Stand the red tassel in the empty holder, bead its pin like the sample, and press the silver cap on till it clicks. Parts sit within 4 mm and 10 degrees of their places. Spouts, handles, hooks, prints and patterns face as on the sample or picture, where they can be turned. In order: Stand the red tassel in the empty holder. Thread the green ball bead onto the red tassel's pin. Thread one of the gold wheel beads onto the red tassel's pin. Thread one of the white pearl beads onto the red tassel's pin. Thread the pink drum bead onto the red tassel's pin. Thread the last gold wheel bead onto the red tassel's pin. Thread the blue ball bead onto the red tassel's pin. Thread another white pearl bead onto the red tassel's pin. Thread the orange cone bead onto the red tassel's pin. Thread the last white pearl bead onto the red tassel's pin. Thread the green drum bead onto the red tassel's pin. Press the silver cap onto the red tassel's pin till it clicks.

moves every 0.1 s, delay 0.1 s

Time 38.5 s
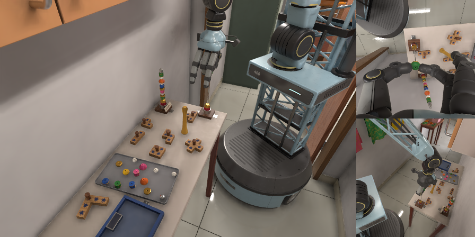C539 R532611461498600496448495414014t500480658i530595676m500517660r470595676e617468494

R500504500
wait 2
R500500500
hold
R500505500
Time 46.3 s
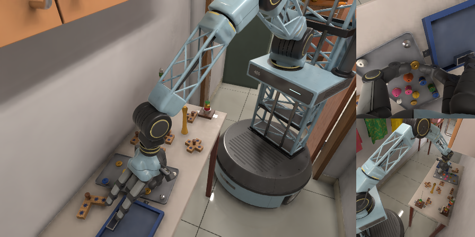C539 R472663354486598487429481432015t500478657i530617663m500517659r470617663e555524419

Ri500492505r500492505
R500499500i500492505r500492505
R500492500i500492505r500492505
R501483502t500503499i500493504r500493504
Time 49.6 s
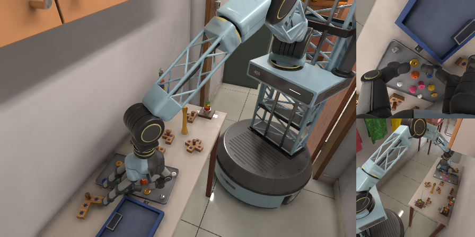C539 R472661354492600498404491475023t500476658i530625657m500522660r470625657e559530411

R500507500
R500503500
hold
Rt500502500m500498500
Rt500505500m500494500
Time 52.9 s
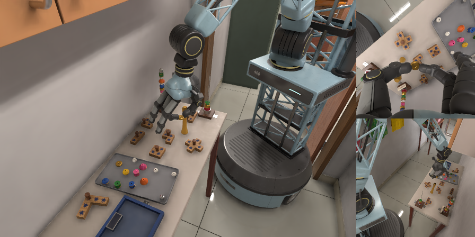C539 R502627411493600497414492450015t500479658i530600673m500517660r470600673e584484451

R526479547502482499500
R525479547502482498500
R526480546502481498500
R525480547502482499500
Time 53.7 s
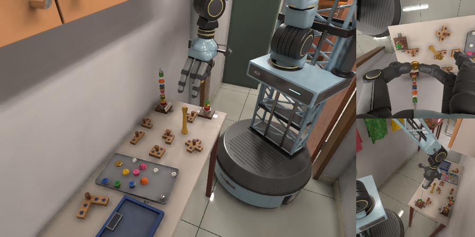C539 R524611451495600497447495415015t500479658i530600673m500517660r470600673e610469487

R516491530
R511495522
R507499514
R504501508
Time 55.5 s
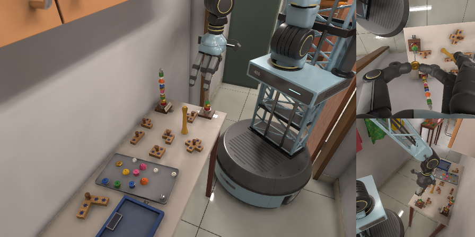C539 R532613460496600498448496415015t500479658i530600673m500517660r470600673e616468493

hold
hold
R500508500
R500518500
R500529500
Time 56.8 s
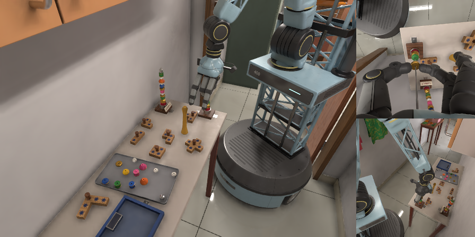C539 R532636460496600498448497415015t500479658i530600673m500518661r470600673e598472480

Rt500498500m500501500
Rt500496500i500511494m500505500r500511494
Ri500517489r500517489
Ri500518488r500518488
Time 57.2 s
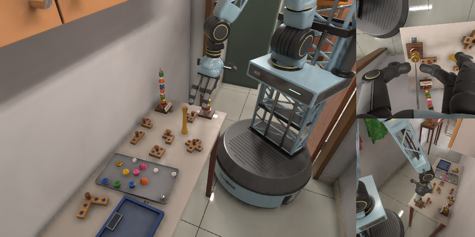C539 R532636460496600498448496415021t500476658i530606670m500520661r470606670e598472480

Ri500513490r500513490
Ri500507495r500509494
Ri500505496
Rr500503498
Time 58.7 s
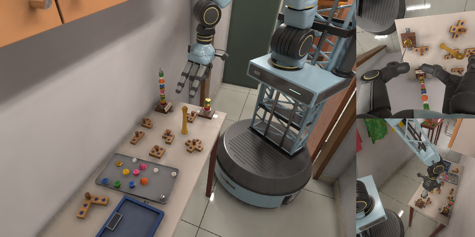C539 R518619454496600498443496418024t500475658i530624657m500522661r470625657e601471482

R471500450499518501500t500502499i500498502m500496498r500498501e478510467
R473508449498520501500t500501500i500501500m500498500r500500499
R474512447498519501500t500500499m500500501r500501499
R474516449498518501500t500502499i500498502m500498499r500499501
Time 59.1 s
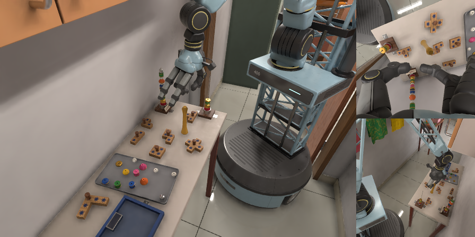C539 R509620436495600498426495433020t500476658i530625657m500520660r470623658e594474472

R475519450499517502500t500501500i500499500m500499500r500501500
R476522450499517502500t500500501
R476523451498517502500t500502500i500499501m500497499r500498502
R476524452498516502500t500501500i500502499m500500501r500500499
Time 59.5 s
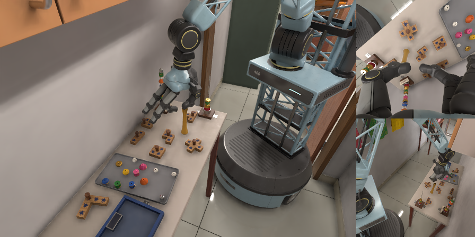C539 R497629414493600498411493456018t500477658i530623658m500518660r470624657e582484451

R476525453498515502500i500501500m500499500r500499500
R476527454499514502500t500501500i500501499m500501500r500502498
R476529455499514501500m500501500
R476531455499513501500
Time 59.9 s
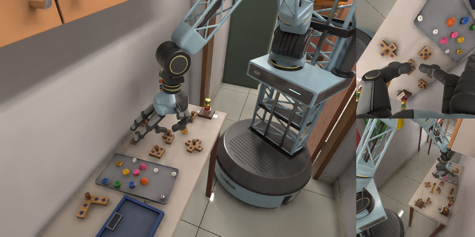C539 R489638397492600499404492473017t500478658i530624657m500518660r470624657e576493439

R477532457498511502500t500501500
R479532461499507502500e485537467
R482531467499504501500e486534472
R487525478499501501500
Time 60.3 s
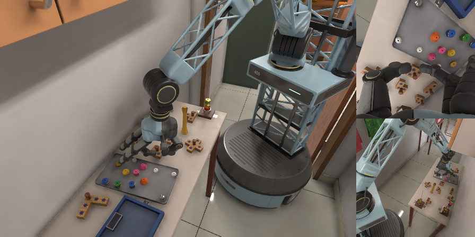C539 R480653379491600500401491487017t500479658i530625657m500519660r470625656e567513420

R492518488
hold
R499503499
hold
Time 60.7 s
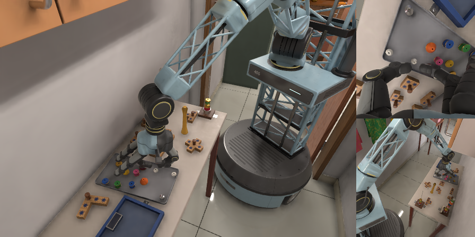C539 R478658375490600499401490487017t500479658i530625657m500519660r470625656e565517418

hold
hold
R500506501
R500512501
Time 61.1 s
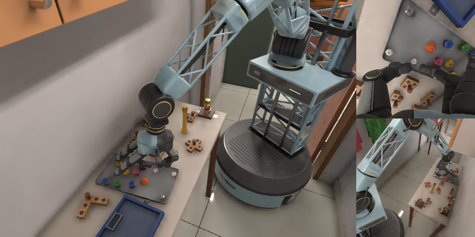C539 R478658375490600499401490487017t500479658i530625657m500519660r470625656e565517418

R501516501
R501513500
hold
R500503501
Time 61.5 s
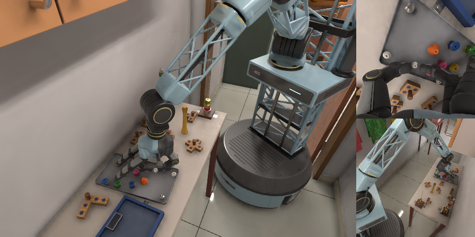C539 R478663376490600499401490487017t500479658i530625657m500519660r470625656e563519417

hold
Rt500503500m500497500
Rt500505500m500495500
R500500500
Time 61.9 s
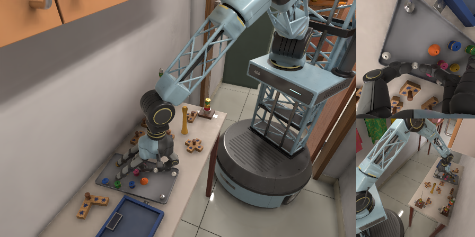C539 R478663376490600499401490487014t500480658i530625657m500517660r470625656e563519417

Rt500504500m500495500
Rt500499499m500499499r500499501
Rt500501498i500495504m500496497r500495504
Ri500493506m500495497r500493506
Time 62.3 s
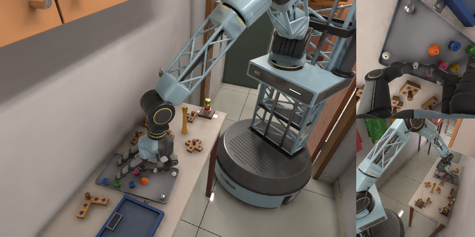C539 R478663376490600499401490487010t500482658i530625657m500515660r470624657e563519417

Rt500503499i500493506r500492506
Ri500492506r500492506
Ri500492506r500492506
Ri500492506r500492505
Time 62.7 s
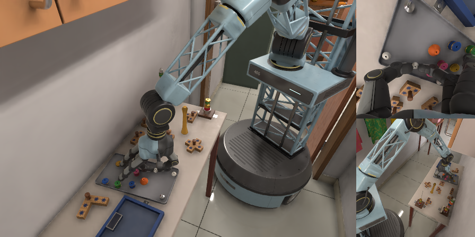C539 R478663376490600499401490487009t500482658i530614665m500515660r470614665e563519417

R500499500i500492505r500492505
R500492500i500492505r500492505
R501484501
R507475508500496500500i500494503r500494504
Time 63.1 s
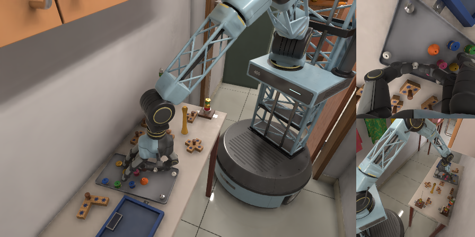C539 R478660376490600499401490487009t500482658i530605671m500515660r470605671e564518418

R515470517500492500500
R523467528500489499500
R529468534500488499500
R532470539500488499500
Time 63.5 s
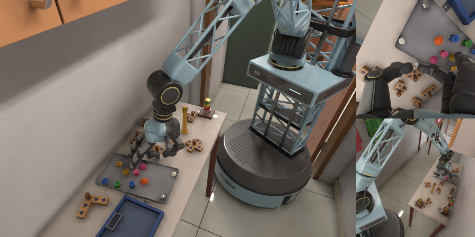C539 R486648385491600497404490473009t500482658i530601673m500515660r470601674e570503428

R533470540501488499500
R532471541501489499500
R530473541501489499500
R530473542501489499500
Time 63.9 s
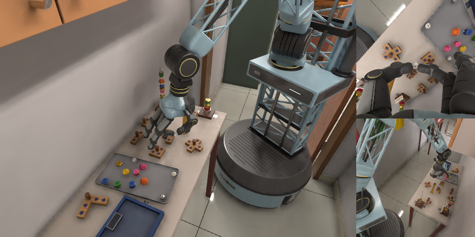C539 R499637402491599496410490458009t500482658i530601673m500515660r470601674e580488444

R530473542501489498500
R530474543501489498500
R529475544501489499500
R528475545501489499500
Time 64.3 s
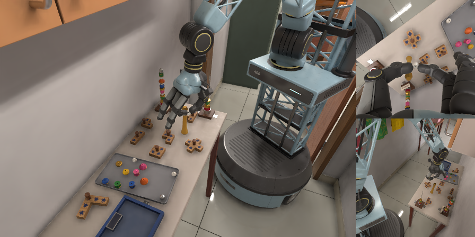C539 R511626419492600495417491445009t500482658i530601673m500515660r470601674e591477461

R527475545501488499500
R525476547501488498500
R525476547501487498500
R524477548501486499500
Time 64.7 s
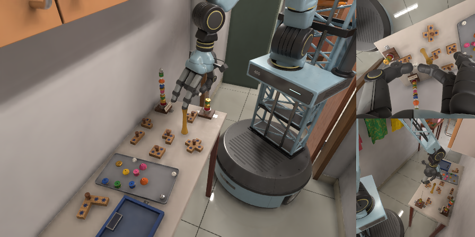C539 R520617435494600494426491433009t500482658i530601673m500515660r470600674e600472475

R522478548501486499500
R518482544501487499500
R513487538501488499500
R508493528502490499500
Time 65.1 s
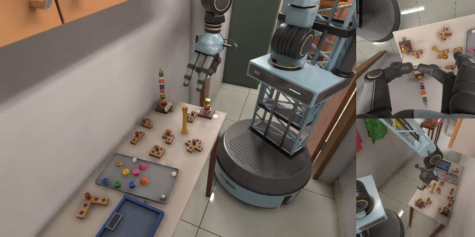C539 R528609453495600493441492420009t500482658i530601673m500515660r470600674e614468491

R505496519501493499500
R503500511501496499500
R501502507
hold
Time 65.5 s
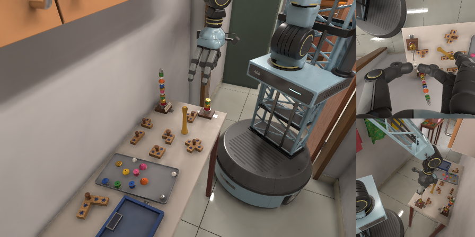C539 R531608461496600494448493415009t500482658i530601673m500515660r470600674e619467495

hold
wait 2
R500500501
hold
hold
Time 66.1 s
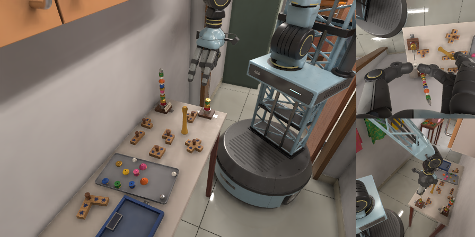C539 R530609461497600494448493415009t500482658i530601673m500515660r470600674e618467495

hold
R502503499
R504507498
R504509498
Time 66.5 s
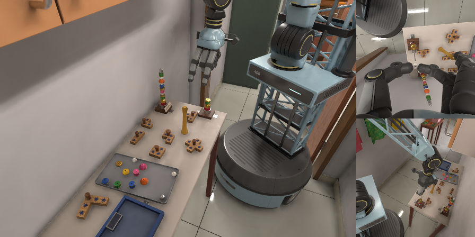C539 R531610461497600494448493415009t500482658i530601673m500515660r470600674e618467495

R502508499
R501507500
R501506500
R500504500
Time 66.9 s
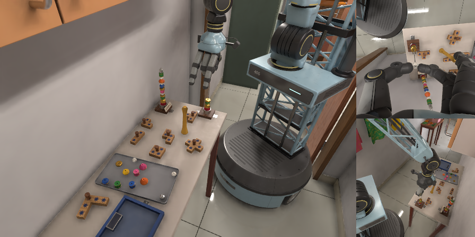C539 R532613461497600494448493415009t500482658i530601673m500515660r470600674e616467494

hold
hold
hold
R500508500
R500518500
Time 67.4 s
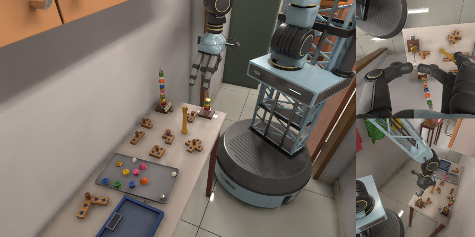C539 R532614461496600494448493415009t500482658i530601673m500515660r470600674e615467493

R500529500
R500534500
R500537500
R500536501
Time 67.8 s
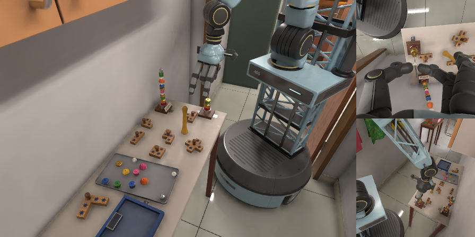C539 R532627461497600494448494415009t500482658i530601673m500515660r470600674e605469485

R500528501
R501519501i500499500m500497499
R501508500t500501500i500499500m500499500
Rt500499500i500501500m500501500
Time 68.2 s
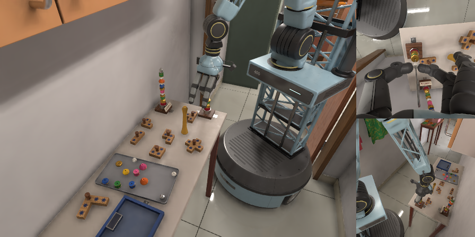C539 R532636461497600494448493415009t500482658i530600674m500515660r470600674e598471480

Ri500501500
R500500500t500498500m500501500
Rt500496500i500509495m500504500r500509495
Ri500515490m500505500r500516490
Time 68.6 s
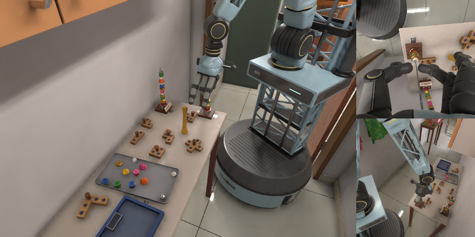C539 R532636461497600494448493415013t500480658i530603672m500516660r470602673e598471480

Ri500516489r500516489
Ri500514490r500513490
Rr500510492
Ri500506495
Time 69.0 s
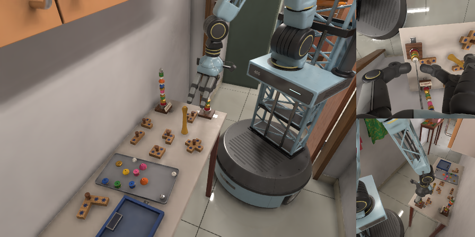C539 R532636461497600494448493415019t500478658i530622660m500520660r470621660e598471480

Rr500504497
Ri500502498
hold
hold
R495493502t500498500m500502500
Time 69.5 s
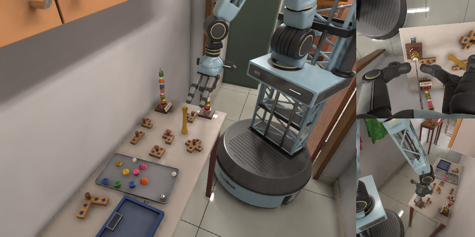C539 R532636461497600494448493415019t500478658i530624657m500520660r470625657e598471480

R488485502
R478474496t500498500
R471470485500501500500e505500497
R466474471500505500500
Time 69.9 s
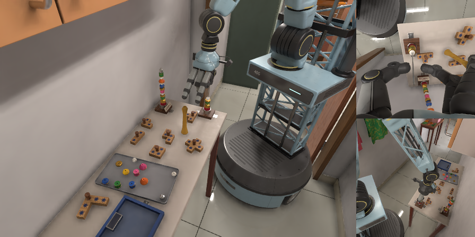C539 R524627459496600494448493415023t500476658i530624657m500522660r470625657e600471482

R467483461500508500500
R468493455500510500500
R469498453500510501500
R470503452499510501500
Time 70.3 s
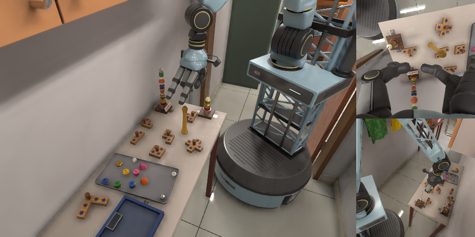C539 R513623444496600495439493421023t500476658i530624657m500522660r470625657e596473475

R470505452499509501500
R470508453499509501500
R469510453499509501500
R469513454499509501500
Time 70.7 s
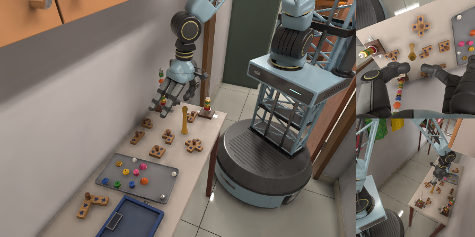C539 R499625423495600495428493431023t500476658i530624657m500522660r470625657e584481458

R468514455499509501500e478524462
R468515455499509501500
R468516456499509501500
R468518457499508501500
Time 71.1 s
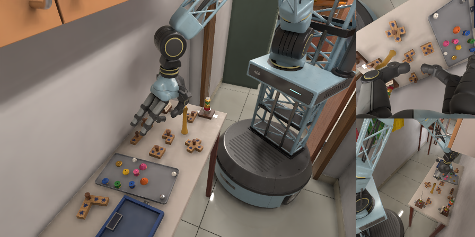C539 R488630406494600495420493440023t500476658i530624657m500522660r470625657e577488446

R468520458499508501500
R468522459499509502500
R468523460499509502500
R468525462500509502500
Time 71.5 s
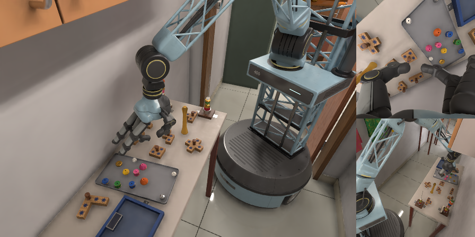C539 R474640387493600496413492451023t500476658i530624657m500522660r470625657e566505430

R468528463500509501500
R472531469499509501500
R477531475499508501500
R486525485499506502500
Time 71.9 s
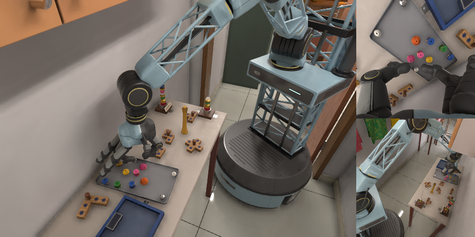C539 R464650375492600497408492461023t500476658i530624657m500522660r470625657e559519421

R492518492499504502500e496516490
R497508498e500506495
R499503500499501500500
hold
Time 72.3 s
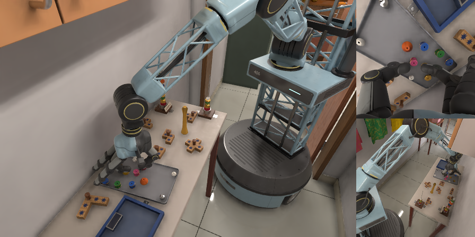C539 R461657372491600497406491466023t500476658i530624657m500522660r470625657e556527416

hold
hold
R501503501
R501507502
R501511502
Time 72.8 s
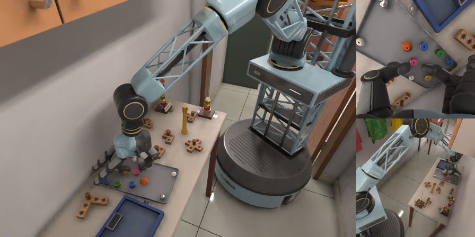C539 R461657372491600497406491466023t500476658i530624657m500522660r470625657e556527416

R500512501
R500511501
R500509500
hold
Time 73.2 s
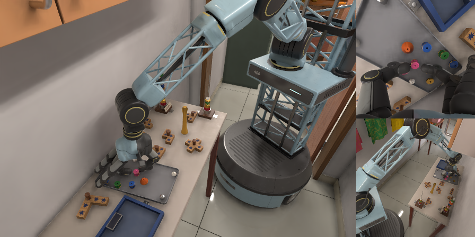C539 R461661373491600497406491466023t500476658i530624657m500522660r470625657e555529416

hold
hold
Rt500504500m500496500
Rt500506500m500495500
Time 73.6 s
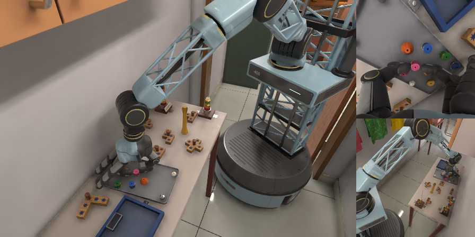C539 R461663373491600497406490466022t500476658i530624657m500522660r470625657e554529416

Rm500495500
Rt500504500m500495500
Rt500499499i500499501m500497498
Rt500501498i500494505m500495497r500496503
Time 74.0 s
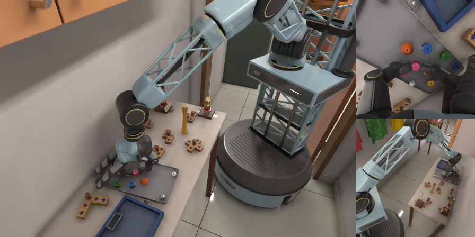C539 R461662373491600497406490466016t500480658i530624657m500518661r470625657e554529416

Ri500493506m500494497r500491507
Rt500504498i500492506
Ri500492506r500492506
Ri500492506r500492506
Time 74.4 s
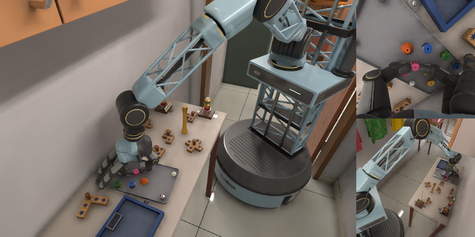C539 R461663373491600497406490466015t500479657i530615664m500517660r470616664e554529416

Ri500492505r500492505
R500499500i500492505r500492505
R500492500i500492505r500492505
R502484501i500492505r500492505
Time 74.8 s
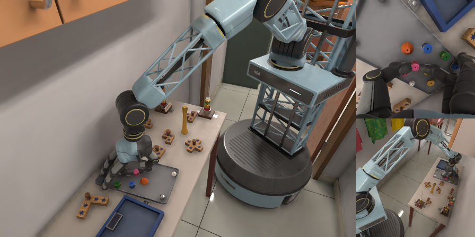C539 R461662373491600497406491466015t500479657i530605671m500517660r470606671e554529416

R510475507i500492504r500492504
R520471514
R531469521500499500500i500495502r500495502
R538471527500498500500
